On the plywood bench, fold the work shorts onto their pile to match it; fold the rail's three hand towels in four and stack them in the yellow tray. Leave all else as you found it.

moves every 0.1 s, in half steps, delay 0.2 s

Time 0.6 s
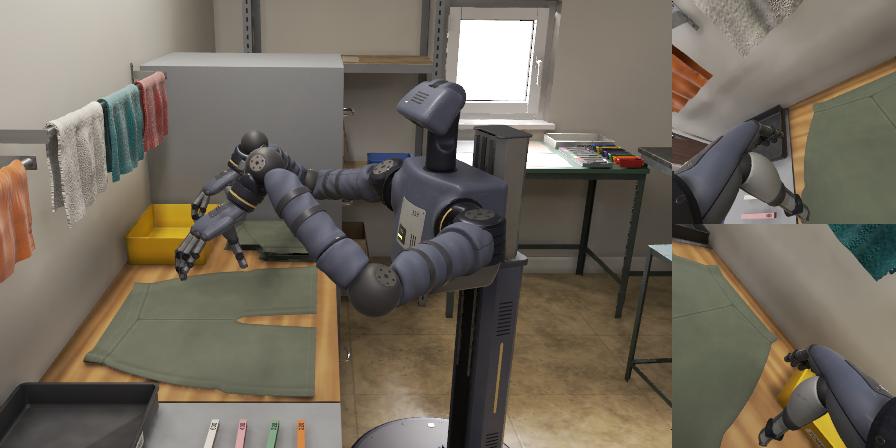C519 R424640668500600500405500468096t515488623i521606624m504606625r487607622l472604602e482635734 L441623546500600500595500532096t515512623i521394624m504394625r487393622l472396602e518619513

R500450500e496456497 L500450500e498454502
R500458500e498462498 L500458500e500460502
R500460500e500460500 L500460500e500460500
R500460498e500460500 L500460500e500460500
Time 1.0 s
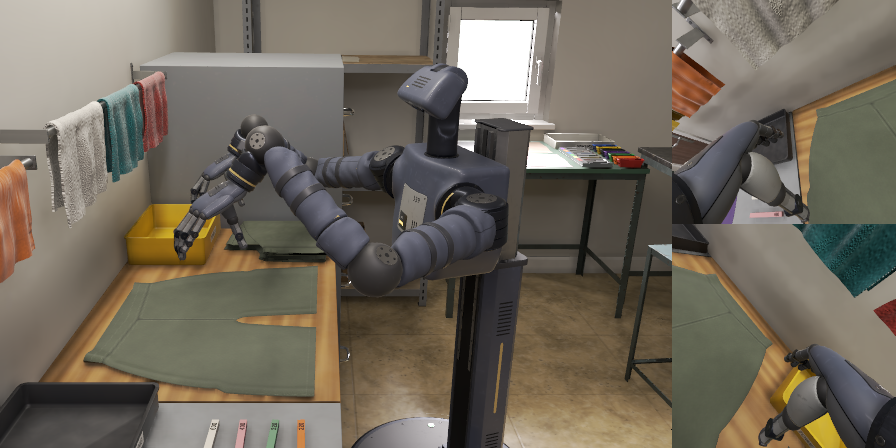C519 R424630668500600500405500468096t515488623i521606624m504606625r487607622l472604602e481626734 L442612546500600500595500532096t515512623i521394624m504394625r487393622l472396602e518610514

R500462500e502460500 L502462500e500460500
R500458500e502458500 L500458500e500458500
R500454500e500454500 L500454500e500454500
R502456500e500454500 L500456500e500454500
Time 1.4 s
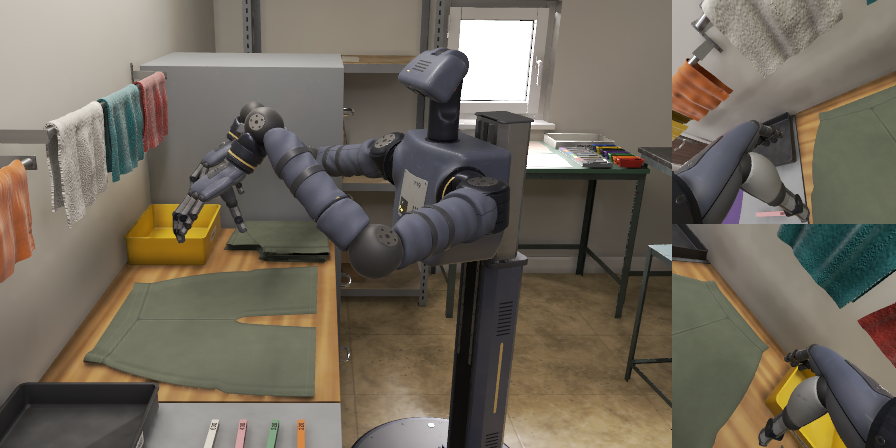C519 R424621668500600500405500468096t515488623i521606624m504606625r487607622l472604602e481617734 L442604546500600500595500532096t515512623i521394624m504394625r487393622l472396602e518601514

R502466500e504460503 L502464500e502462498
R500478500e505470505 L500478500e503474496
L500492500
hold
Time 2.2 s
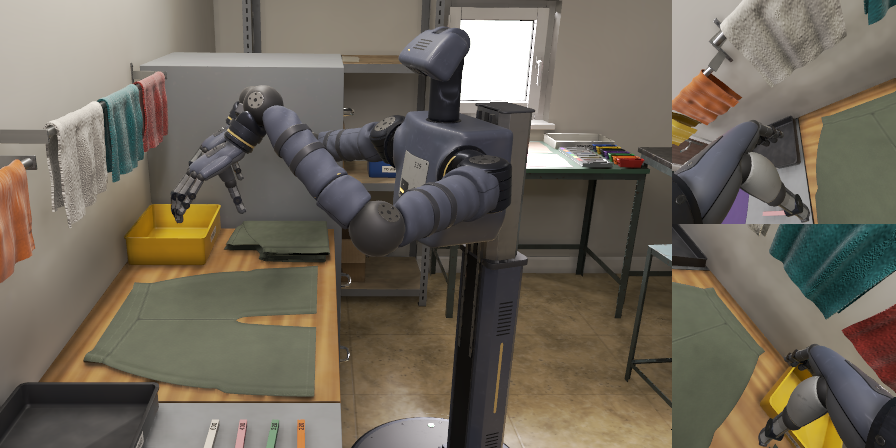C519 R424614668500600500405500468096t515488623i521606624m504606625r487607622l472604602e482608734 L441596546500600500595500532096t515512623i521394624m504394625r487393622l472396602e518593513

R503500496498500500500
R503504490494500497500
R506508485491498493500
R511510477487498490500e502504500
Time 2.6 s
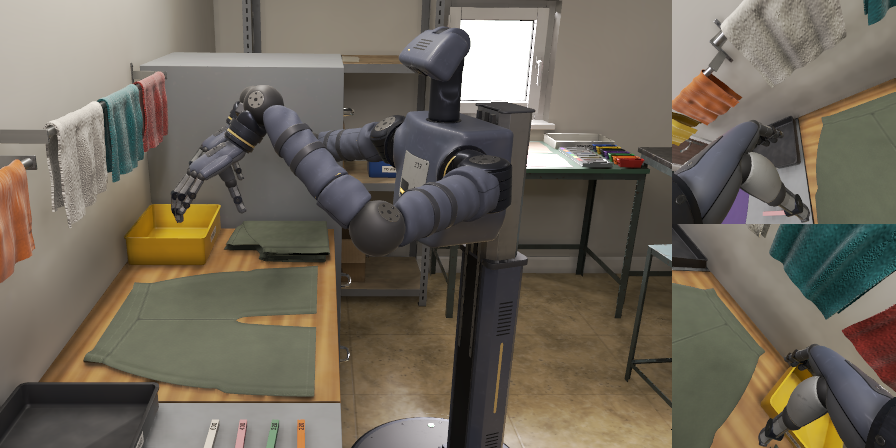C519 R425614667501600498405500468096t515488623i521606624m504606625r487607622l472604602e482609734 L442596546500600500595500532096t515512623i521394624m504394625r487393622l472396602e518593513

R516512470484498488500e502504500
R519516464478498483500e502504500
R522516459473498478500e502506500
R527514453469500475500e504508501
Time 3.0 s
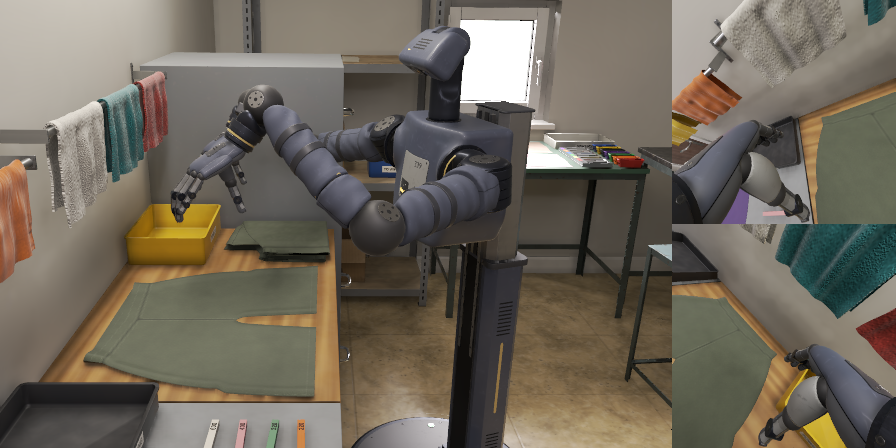C519 R428617660511599486406505466096t515488623i521606624m504606625r487607622l472604602e482610734 L442596546500600500595500532096t515512623i521394624m504394625r487393622l472396602e518593513

R532512448466500471500e504510501
R536508444462502466500e504512499
R538502443459504460500e504514499
R540496443456506453500e506516499
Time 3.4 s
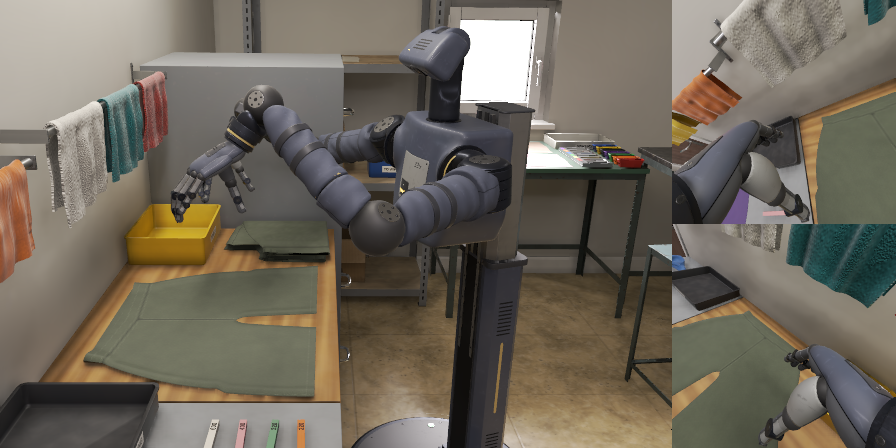C519 R435619649530588463408516463096t515488623i521606624m504606625r487607622l472604602e483612734 L442596546500600500595500532096t515512623i521394624m504394625r487393622l472396602e518593513

R540488443455508449500e508518501
R536480444454512443500e508516501
R531470450452514437500e508516501
R525462455451516431500e510518501
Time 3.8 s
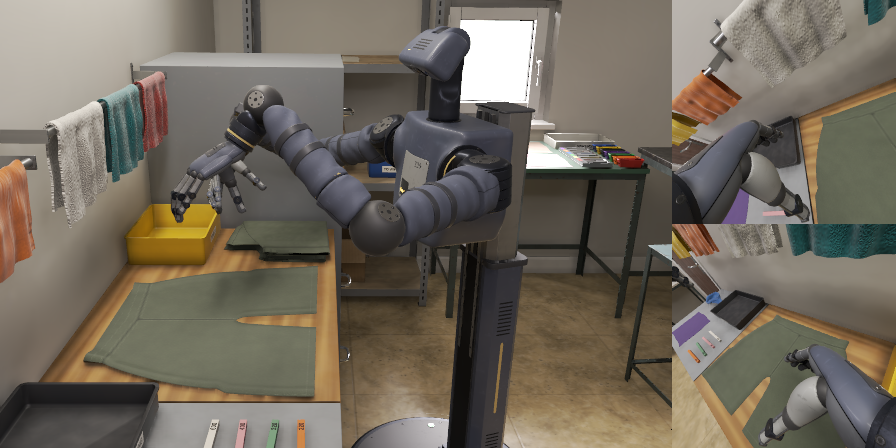C519 R445615635554555436416537460096t515488623i521606624m504606625r487607622l472604602e484615734 L442596546500600500595500532096t515512623i521394624m504394625r487393622l472396602e518593513

R513456463450518422500e510518501
R498452471451520416500e512518502
R482452481452522410500e512520500
R465452491453524406500e514520502
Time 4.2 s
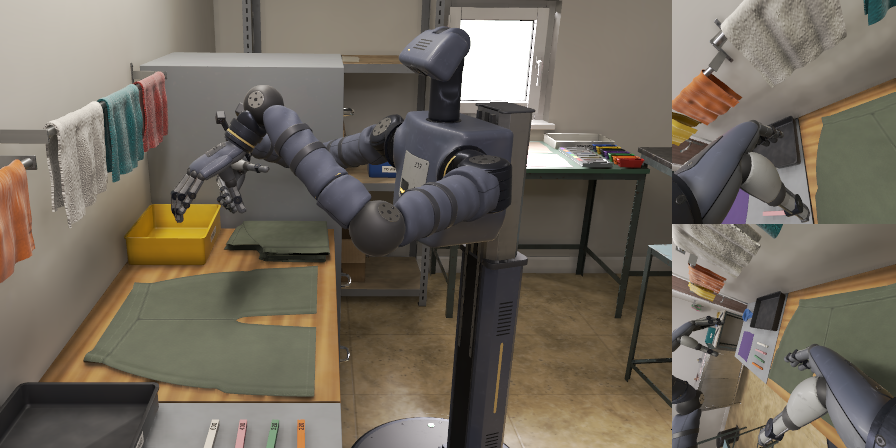C519 R448604626559495419439563452096t515488623i521606624m504606625r487607622l472604602e486619734 L442596546500600500595500532096t515512623i521394624m504394625r487393622l472396602e518593513

R445454500451526404500e514520502
R430452510448530408500e512516502
R423450517450534424500e512512504
R430450522457540445500e509504505
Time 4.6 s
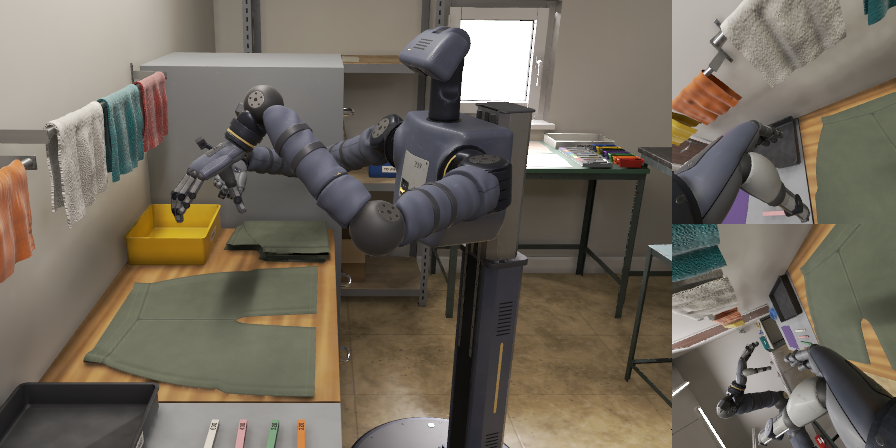C519 R435591626517437425476571434096t515488623i521606624m504606625r487607622l472604602e489623734 L442596546500600500595500532096t515512623i521394624m504394625r487393622l472396602e518593513

R440452526467542463500e507498507
R449456531474544470500e505496507
R455464534480544473500e503494506
R458478537484544471500e503494506
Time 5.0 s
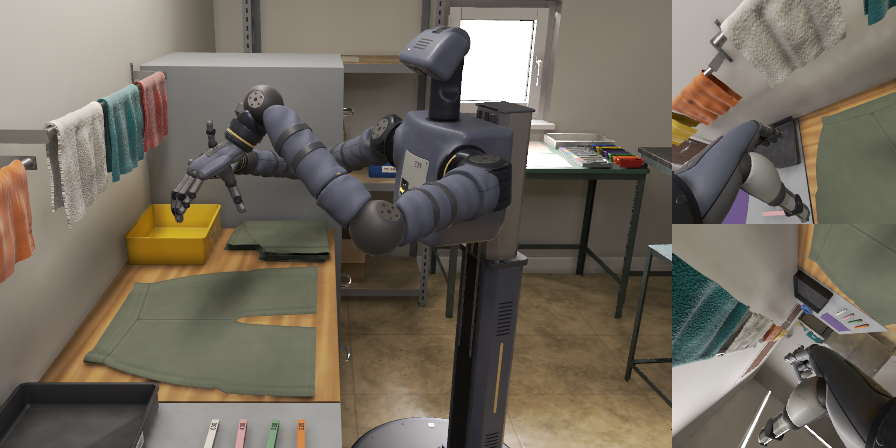C519 R420581632474420446476560423096t515488623i521606624m504606625r487607622l472604602e490623735 L442596546500600500595500532096t515512623i521394624m504394625r487393622l472396602e518593513

R464490541486542470500e503494506
R470506542490540468500e503494506
R478514543493540467500e503494506
R484526544495538463500e501494504
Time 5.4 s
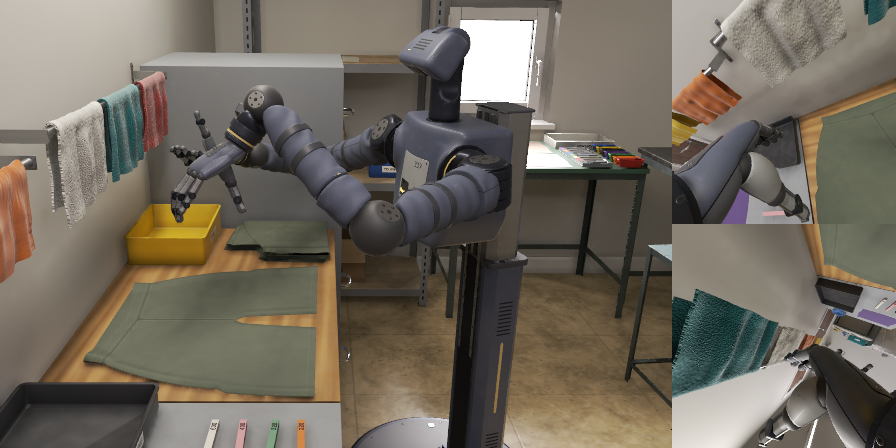C519 R411579642443425467465559427096t515488623i521606624m504606625r487607622l472604602e491621737 L442596546500600500595500532096t515512623i521394624m504394625r487393622l472396602e518593513

R490540545494534457500e501494504
R491556547487532446500e501496504
R491574547473530432500
R496590542455528419500
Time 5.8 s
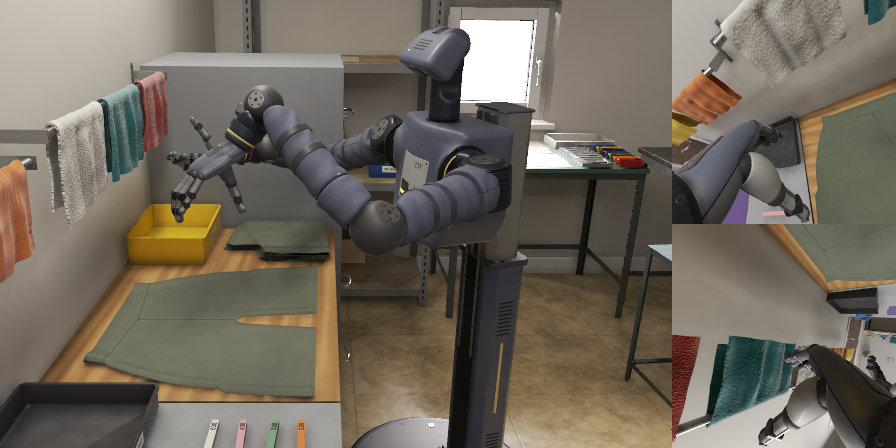C519 R407588652416447488468566432096t515488623i521606624m504606625r487607622l472604602e491620738 L442596546500600500595500532096t515512623i521394624m504394625r487393622l472396602e518593513

R504596531442526413500e495506493
R514592516437524416500e493504491
R523580507438526423500e493506491
R532570501444526427500e493506489
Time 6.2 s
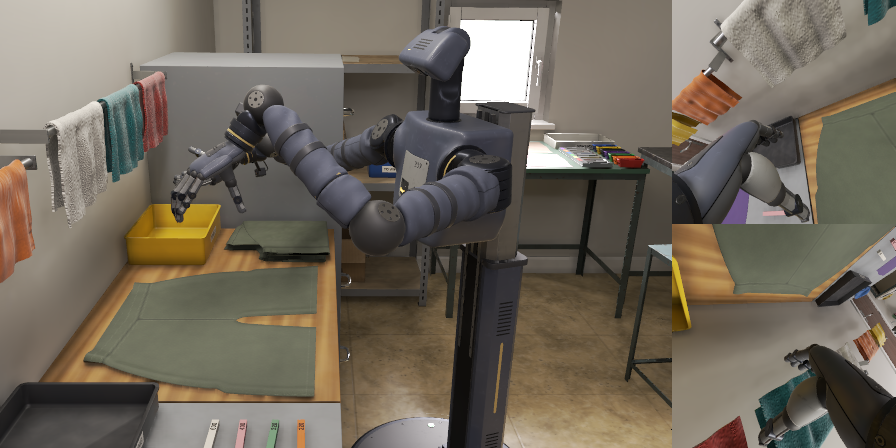C519 R407610660401506515489548413096t515488623i521606624m504606625r487607622l472604602e491621737 L442596546500600500595500532096t515512623i521394624m504394625r487393622l472396602e518593513

R537558495449526430500e493504491
R544550492457524433500e493504491
R546540488462524438500e493506491
R546532486467522445500e495504493
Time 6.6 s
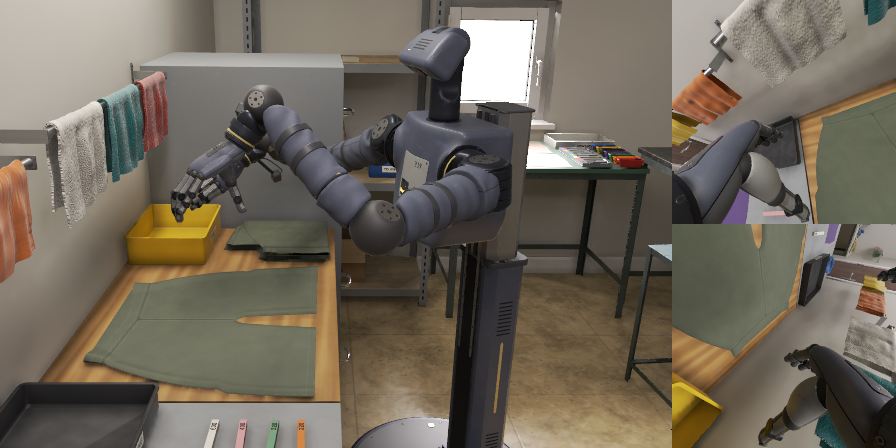C519 R416625659422560520489518402096t515488623i521606624m504606625r487607622l472604602e490622735 L442596546500600500595500532096t515512623i521394624m504394625r487393622l472396602e518593513

R546526488473522450500e497504495
R544520490476520452500e497504495
R540512491480516457500
R536508491485514464500
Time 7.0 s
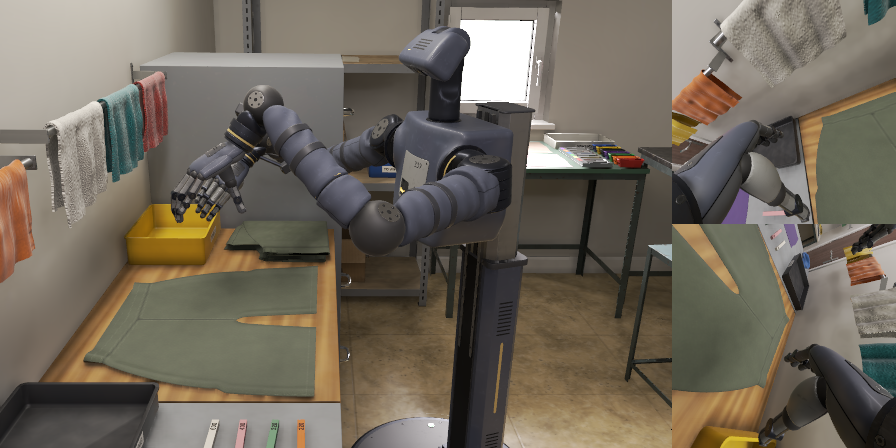C519 R427632657454588514477503403096t515488623i521606624m504606625r487607622l472604602e489623734 L442596546500600500595500532096t515512623i521394624m504394625r487393622l472396602e518593513

R531506492488512470500
R525502493489510474500
R521500497493506481500
R514500498496504487500
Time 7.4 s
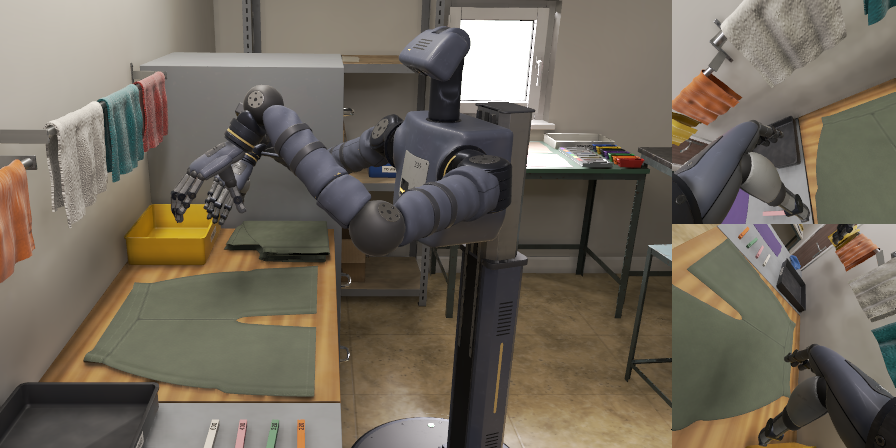C519 R434634655477597508469500405096t515488623i521606624m504606625r487607622l472604602e488624733 L442596546500600500595500532096t515512623i521394624m504394625r487393622l472396602e518593513

R508502499497502492500
hold
hold
hold
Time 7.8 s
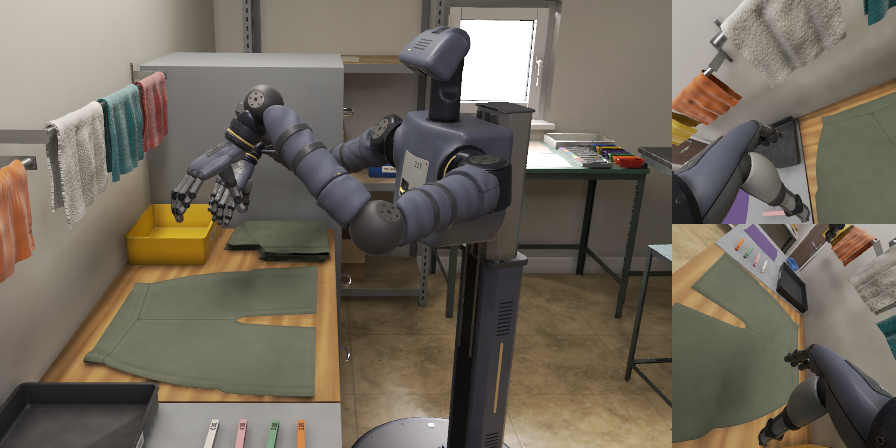C519 R437634654484599505467500406096t515488623i521606624m504606625r487607622l472604602e488624733 L442596546500600500595500532096t515512623i521394624m504394625r487393622l472396602e518593513

R492504497502500502500t500503501i500499500m500499500r500499500l500499500 L506508513500508500500t500497501i500501500m500501500r500501500l500501500
R484508496502498502500t500509502i500496501m500497500r500497500l500498501 L514518526500516500500t500491502i500505501m500503500r500504500l500503501
R475514494502496502500t500506502 L520530543500524500500t500495501i500502501m500502500l500502501
R467516493501494504500t500518504i500490503m500492501r500496500l500498502 L525536554500530500500t500485503i500509502m500507500r500505500l500503502
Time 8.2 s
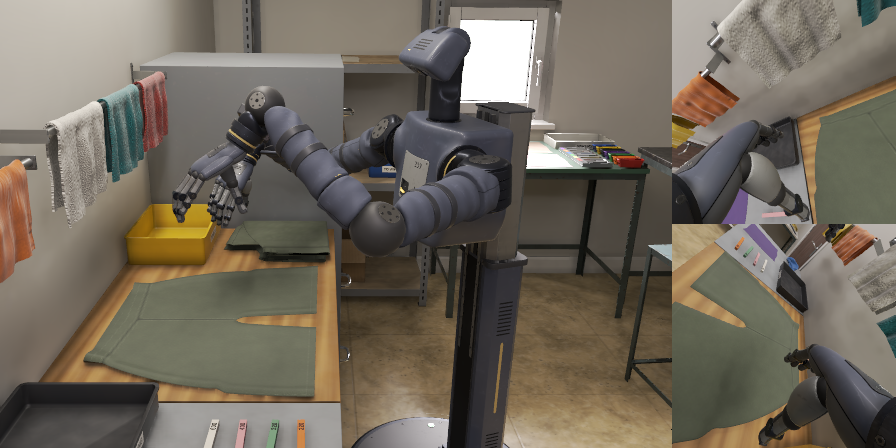C519 R435635654483598506468500405096t515491624i521604625m504605625r488605622l472603603e487625732 L443598549500600500596500527096t515509624i521397625m504395625r487395622l472397603e518594513

R463520493501494504500t500501500i500497501m500499500 L528542562500534500500t500501499i500502500m500503500
R462520495499496504500t500508501i500494501m500498500r500496500l500496502 L528540562500536500500t500495501i500504501m500501500r500505500l500504502
R463520493499496504500t500493498i500502499m500498500l500498501 L528540562500536500500t500484500i500508501m500503500r500503500
R463518493501494504500t500497498i500504498m500496499r500496500l500498501 L527540564502536500500t500499499i500503500m500505500r500505500l500501500
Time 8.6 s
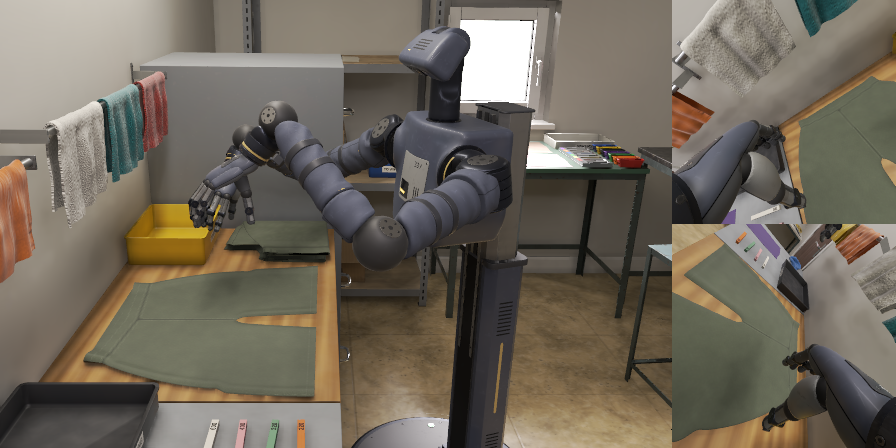C519 R427639653481598506471500404084t515500626i521595627m504601626r488601622l472599605e485627728 L448606561500600500600500503087t515502625i521402626m504399625r488400622l472401605e520601513

R465518493501494504500t500495498m500496500r500497500 L527540564502534498500r500503500l500502501
R465518493501494506500t500499499i500501498m500495500r500495500l500498501 L527538564500534498500t500507498i500499498m500505500r500505500l500504502
R467518493501494506500t500503500i500501499m500498500r500497500l500499500 L525538564500536500500i500502499m500504500
R467518493501494504500t500514501i500499500m500496500r500498500 L525538566500536500500t500497500i500503500m500505500r500505500l501505502
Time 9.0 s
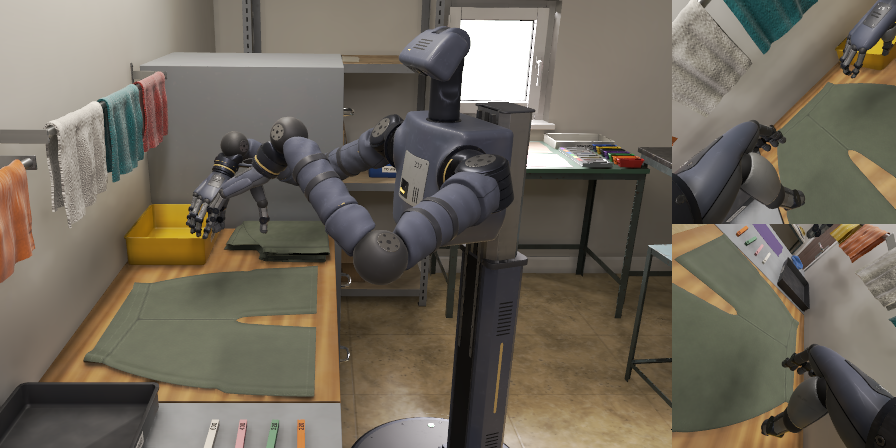C519 R419643651477597506475500403084t515497625i521596627m504596625r488596622l472596607e483628724 L454615575500600500597500478079t515499624i521406626m504405625r488405622l472404606e520608514

R467518491501496504500t500502500i500503499m500497500r500497500l500498501 L525538564500534500500t500494500i500503500m500502500
R467520491501496504500t500502499i500495499m500495500r500495500l500498501 L525538564500534500500t500484500i500508501m500504500r500505500l500504502
R467518493501494504500t500501500i500502500m500499500r500497500l499501500 L525538566502536500500t500497500i500505500m500504500r500503500
R469518494501494504500t501515500i500496501m500496500r500498500l499500500 L523536566500536500500t500489500i500506500m500505500r500505500l500504501
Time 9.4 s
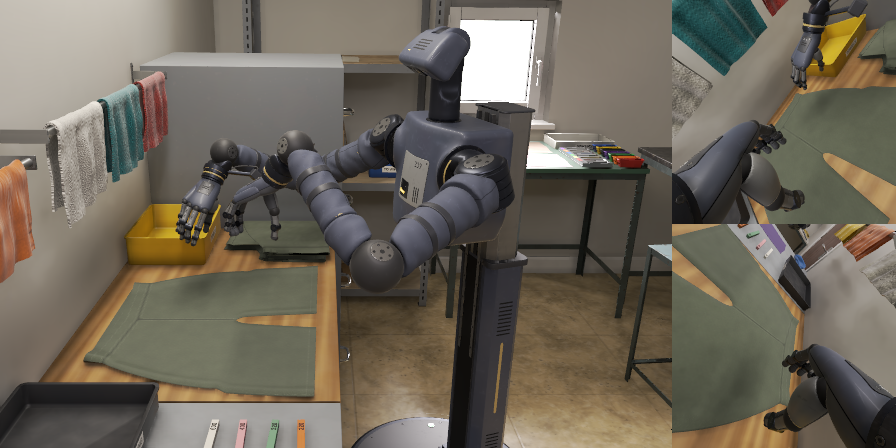C519 R412647649474596506479501402075t515503625i521595626m504592625r488592622l473592608e480629720 L459623589500600500588500453067t515492624i521411626m504409625r488411622l473409608e518613518

R469518494501494504500t500503500i500496499m500496500r500497500l500497501 L523536568500534500500t500503500i500501499m500503500r500503500
R469518494499494504500t500501499i500494498m500495500r500495500l500496501 L523536568500534500500t500495500i500501500r500504500l500504500
R469516492499496504500i500495498l500497500 L522536570500530500500t501488499i500507500m500505500l500502500
R469516492499496504500t500507499i500502500 L521534570502526500500t500501500i500503500m500504500r500503500l500503500
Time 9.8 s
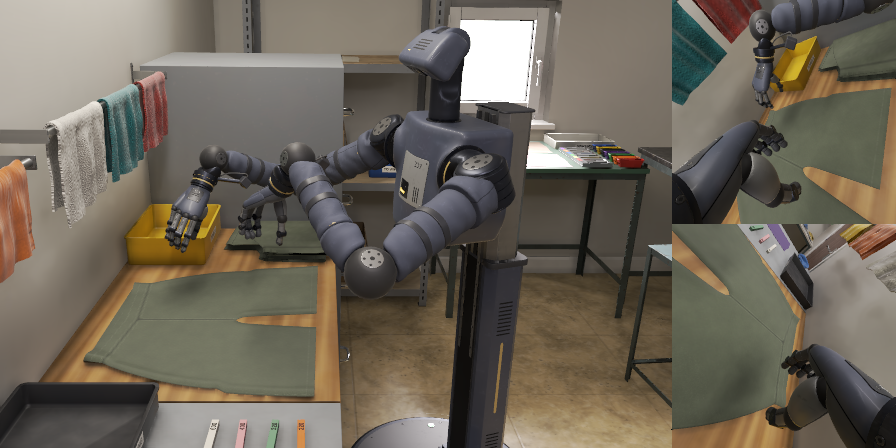C519 R405651648472596505483501401064t515509625i521589626m504587625r488588622l473588610e478630716 L464631603500600499573500432058t515487624i521415625m504414625r488415622l473414609e515618524

R469516492499494504500t501523497i500494501m500493499r500497500l499500499 L520532572502524500500t500501500i500503500m500502500
R469514494499494504500t500502500i500494500m500496500r500496500l499502499 L520532573500524500500t499506500m500503500r500503500l500502500
R471514492499494504500i500497500m500497500l499502498 L520530575500526500500l500501500
R471514494499496504500t499491501i500496499m500498500r500496500 L519528577500526500500t499500500i500502500m500504500r500503500l500502500
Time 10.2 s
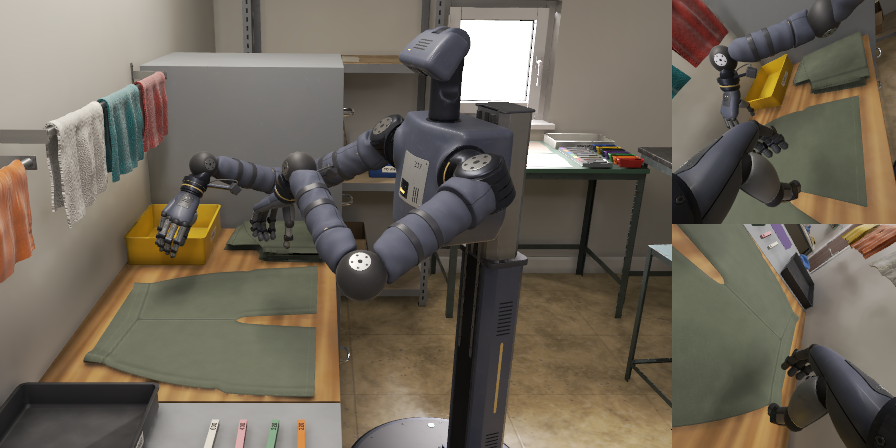C519 R398654646469595504487500401045t516523623i521584626m504581625r488584622l473583611e475630711 L469638619500600500559500419051t515485624i521420625m504418625r488418622l473417609e511623532

R471514492499496504500i500496500m500498500l499500499 L521530578500524500500t500494500i500503500m500501500
R471514492499494504500t500502500i500497500m500497500r500496500l500500499 L519530577500524500500t500498500i500503500m500503500r500503500l500502500
R471514492497494504500t500504500i500499500m500499500r500498500l500496500 L520530575502524500500t501491499i500505499m500503499r500502500l500502500
R471514494497494504500t501514499i500494500m500497500r500497500l500495500 L518530573502524500500t500499500i500502500m500503500r500503500l500502500
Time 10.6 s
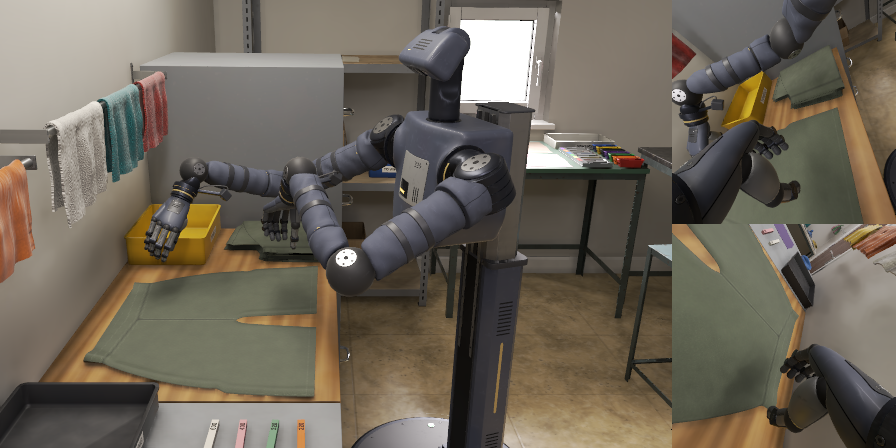C519 R392658644467594502491499400051t515514624i521580625m504579625r488580622l472584609e473630706 L473644635500600499543499410046t515482624i521422625m504421625r488421622l473419609e507625544

R473518494499494504500t500503500i500498500m500499500 L518532571500524500500t500496500i500503500m500501500l500502500
R475518492499496504500t501513498i500491499m500495499r500496500l500496500 L518534571500526500500t500491499i500506500m500503500r500503500l500503500e483492546
R475518492499496504500t499497501i500498500m500497500 L521536568502526500500t500499500i500501500m500501500e479474535
R475520494499494504500t500504500i500497500m500499500r500497500l500497500 L520538561502524500500t500494499i500504500m500503500l500503500e477464531
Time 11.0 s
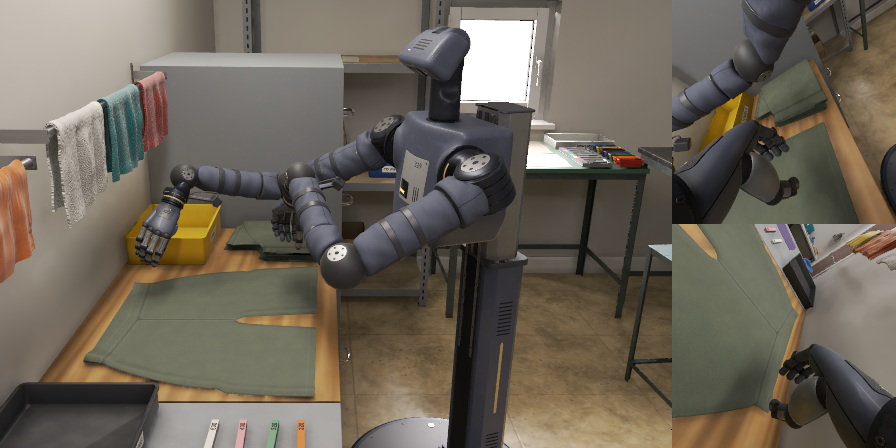C519 R386661643464593500495498400038t516523624i521576625m504577625r488577622l472579609e471629701 L477651651500600499525499403037t515477624i521427625m504424625r488424622l473422609e504626555

R475522494t499494501m500499501 L518544555500522500500t500505501i500498500e479466533
R477524495500498502500 L519550553500518500500e486484538
R478530495500498502500 L519556549502514500500e498508540
R480532497 L520560543502512500500e509526540
